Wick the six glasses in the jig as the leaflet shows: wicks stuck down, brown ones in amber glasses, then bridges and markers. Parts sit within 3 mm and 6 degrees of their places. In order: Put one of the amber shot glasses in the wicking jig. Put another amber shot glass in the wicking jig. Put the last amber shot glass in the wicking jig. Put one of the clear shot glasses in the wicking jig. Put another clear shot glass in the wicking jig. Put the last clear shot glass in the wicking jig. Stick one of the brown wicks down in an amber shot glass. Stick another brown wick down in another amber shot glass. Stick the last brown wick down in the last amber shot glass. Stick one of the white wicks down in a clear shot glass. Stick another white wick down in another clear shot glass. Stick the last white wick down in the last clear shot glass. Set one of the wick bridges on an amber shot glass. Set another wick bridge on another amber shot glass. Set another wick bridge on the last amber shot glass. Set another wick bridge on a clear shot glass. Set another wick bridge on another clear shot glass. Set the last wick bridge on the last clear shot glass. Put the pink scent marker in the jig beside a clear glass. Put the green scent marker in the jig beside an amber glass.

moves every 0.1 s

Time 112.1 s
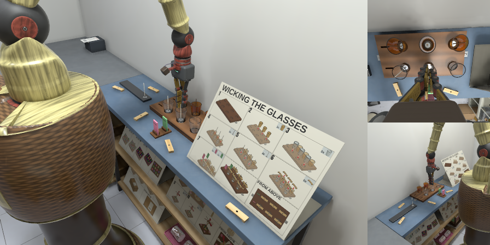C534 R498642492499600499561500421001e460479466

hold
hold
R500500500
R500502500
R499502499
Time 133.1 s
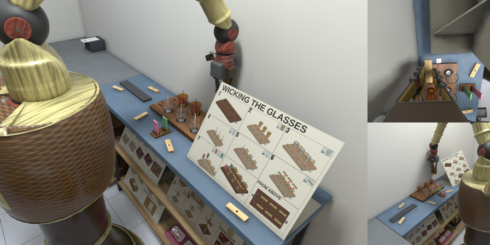C534 R535633477502600499421501439020e473481453

R477505525501500502500
R482508520
R489509510
R495506503
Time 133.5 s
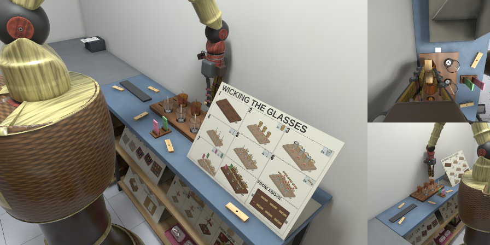C534 R528637486500600500421500439020e471482458

R498502500
hold
hold
hold
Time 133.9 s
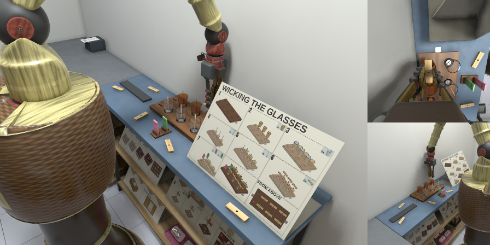C534 R528638486500600500421500439020e472483458

R499500499
R500503499500501500500
R500505499
R499507499
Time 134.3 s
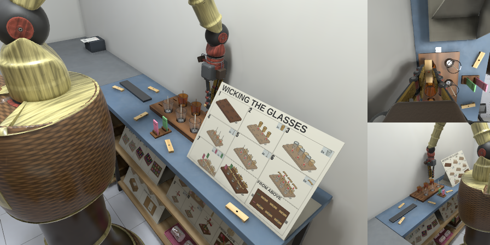C534 R528639486500600500420500440020e473484458

R498511499
R498513500
R499510500
R499506500500500500510
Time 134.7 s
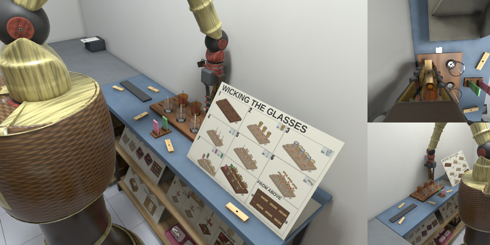C534 R528645486500600500420500440020e475488459

R498502500500500500508
hold
hold
R499498500
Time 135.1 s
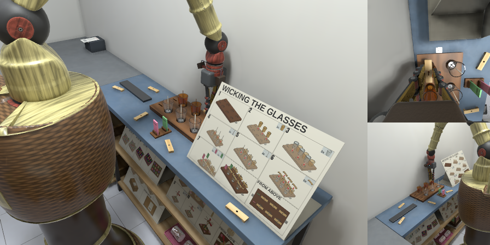C534 R528645486499600500420499440024e475489460

hold
hold
hold
R499489499
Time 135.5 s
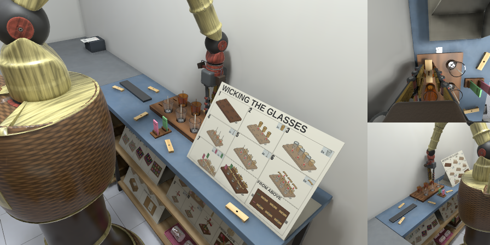C534 R528645486499600500420499440028e475489460

R498479500
R495468501
R486464502500500500540
R472469506500499500540
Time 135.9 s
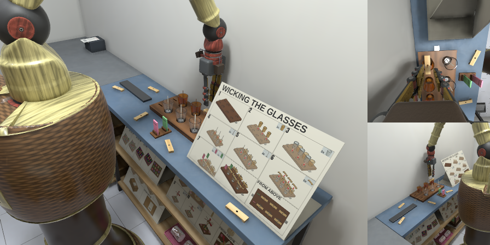C534 R525632486500600500420500440028e469480458

R457479510499498501540
R448490512499496501540
R446497514500495500540
R444504513500495501540
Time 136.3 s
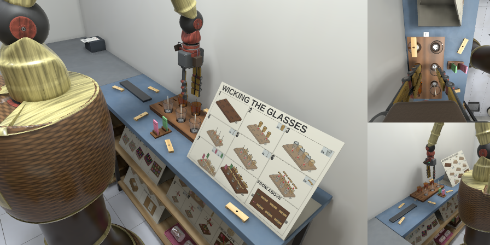C534 R503629492500600500424500435049e457471460

R445506513500495501539
R446508513500495501500
R446509513500496501500
R446511512500495501500
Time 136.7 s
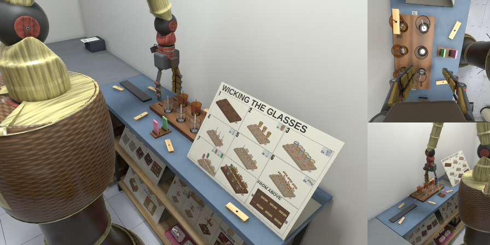C534 R480633497500600499428499430083e448469466

R447513512501495501500
R448519512501495501500
R452524512501496500500
R458532509500497501500
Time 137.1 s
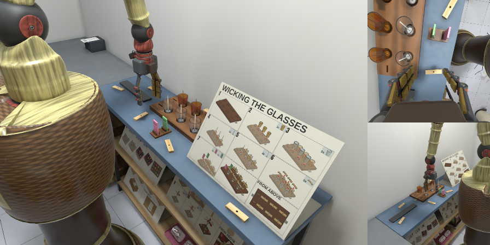C534 R459642502501600499433500425084e439473474

R467537507
R479535504
R490528501
R498518500
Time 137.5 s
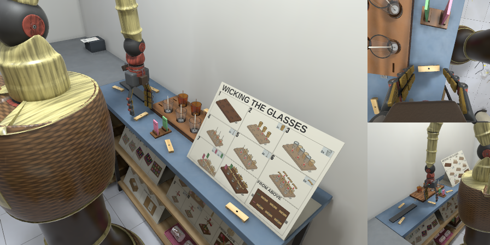C534 R452656504499600498434498425084e439483484

R499510499
R500503499
hold
hold
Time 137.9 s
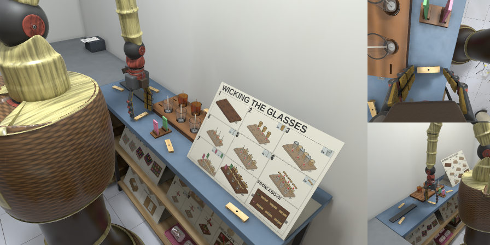C534 R452658504499600499434499425084e440486486

hold
hold
hold
R501499499
R501499498
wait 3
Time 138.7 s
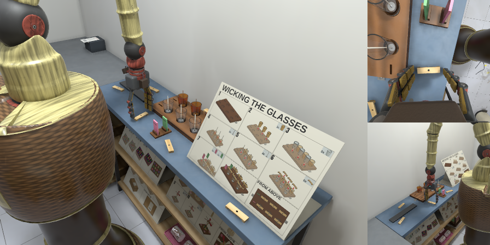C534 R452658504499600499434499425084e440486486

R501504499
R501510499
R500511498501500500500
R500506499
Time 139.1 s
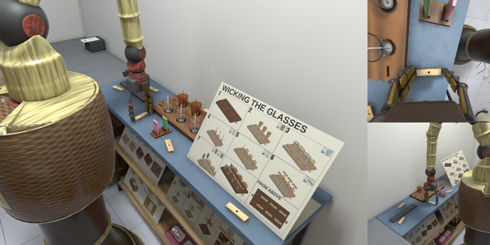C534 R452662504499600500434499425084e441489487

R500502498
hold
hold
R500498499500500500484
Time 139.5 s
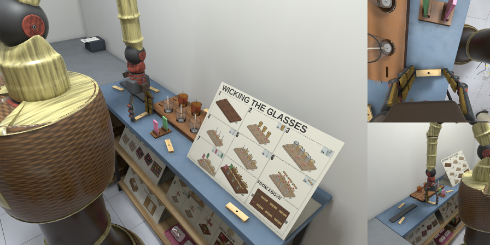C534 R452663504499600500434499425084e442490487

hold
hold
hold
hold
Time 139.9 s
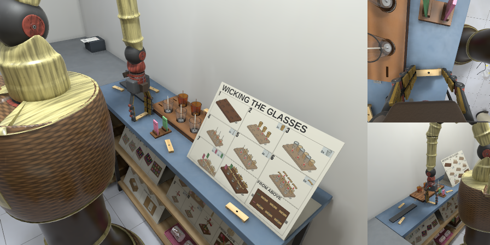C534 R452662504499600500434499425075e441490487

hold
R500499499
hold
R500497499500500500494
R501489499
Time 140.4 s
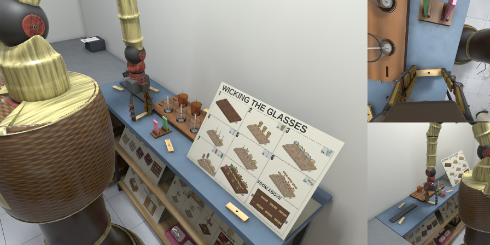C534 R452662504499600499434499425072e441490487

R502479499
R508465499
R515456499
R524456499500498500500
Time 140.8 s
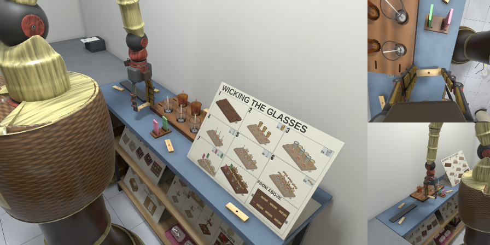C534 R456647504500600500434500425071e439479481

R530463499500496500500
R527475499499490500500
R520485499499484500500
R515491499499481500500
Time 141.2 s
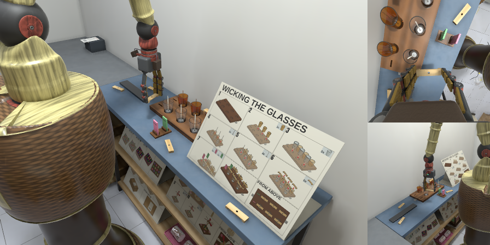C534 R466638504499600499448499414071e441472474

R516491499500481499500
R518491499500481499500
R519492499500481500500
R521493499500481500500
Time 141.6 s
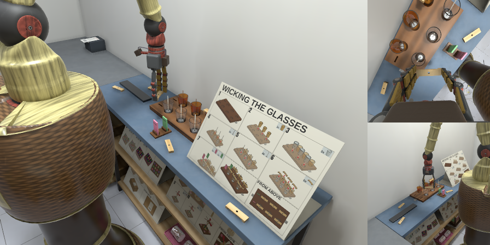C534 R473636504499600499471499404071e443471472

R524493499500481500500
R526494498500481499500
R527495499500481499500
R527495499500482499500
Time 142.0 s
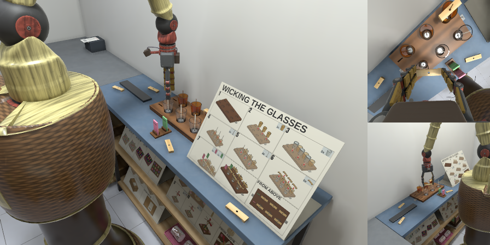C534 R485634504500600499502499400071e448472470

R526495499500482500500
R523496499500481500500
R521497499500481499500
R520497499500481499500
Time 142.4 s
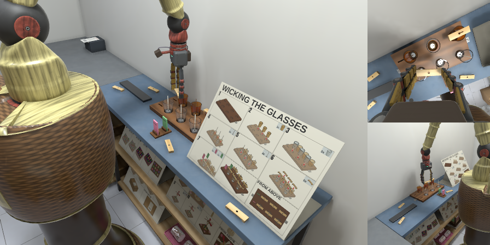C534 R495633504500600499530499404071e453473469

R518498499500481500500
R517497500500481500500
R516499499500482499500
R522500499500485499500
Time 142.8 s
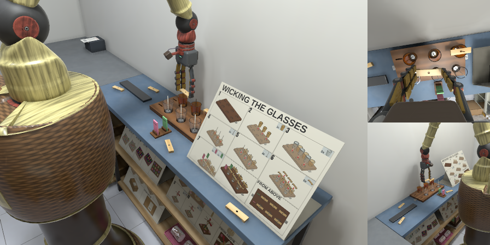C534 R502633504499600499552500414071e457475468

R527502499500489500500
R527508499500494500500
R521513499
R512512500
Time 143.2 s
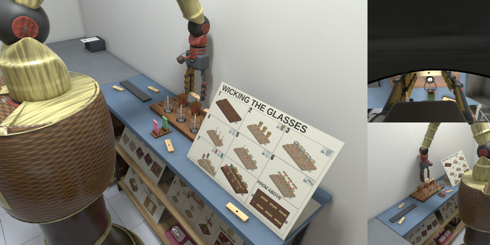C534 R513636504499600499561500421071e463481469

R503507500
hold
hold
R499498500500499500500
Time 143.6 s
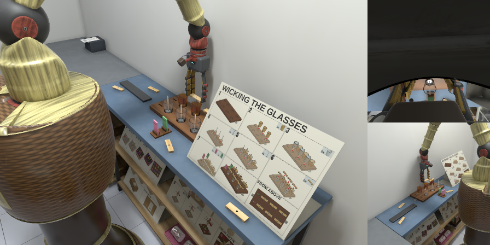C534 R513639504500600499561500420071e464483469

hold
hold
hold
hold
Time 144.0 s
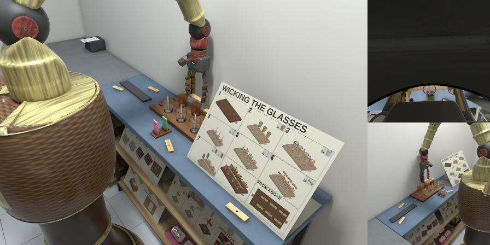C534 R514639504499600499561500421071e465483470

R498498499
R497498500
hold
hold
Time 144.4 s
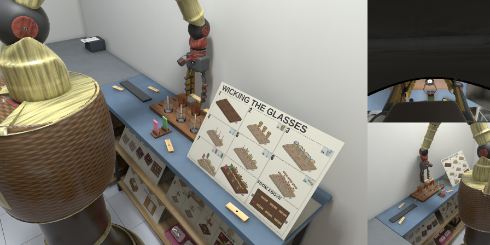C534 R513639505499600499561500421071e464483470

R499498499
hold
R499499499
R499502500
R500505500
R500507500
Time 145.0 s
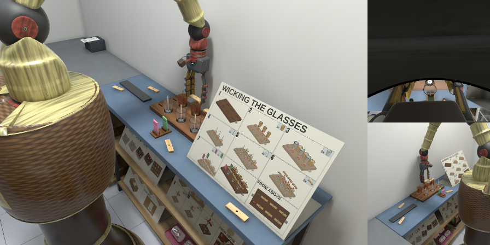C534 R513640504499600499561500421071e465484470

R499509500
R498512499
R499512499
R500508500
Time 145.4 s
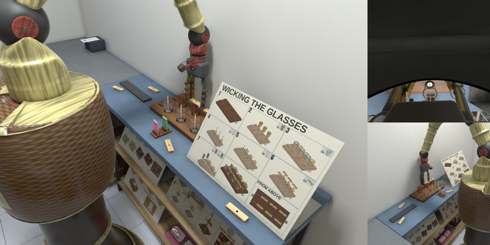C534 R513645504499600499561500421071e467487471

R499504500501500500510
hold
hold
hold
